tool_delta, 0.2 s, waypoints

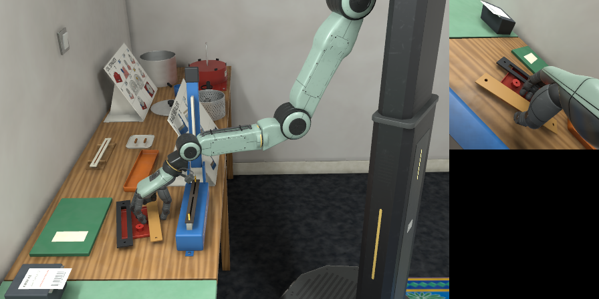R -265 920 1317, -4 100 -2, -98 -5 -20, 44, tips 19 24 149, 31 87 150, 8 87 149, -14 49 71. Base. Camera 941, -2 46 89, 100 4 0

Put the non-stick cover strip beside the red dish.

R500500499500500500502t500501500i500503500m500503500r500499507 B500500500
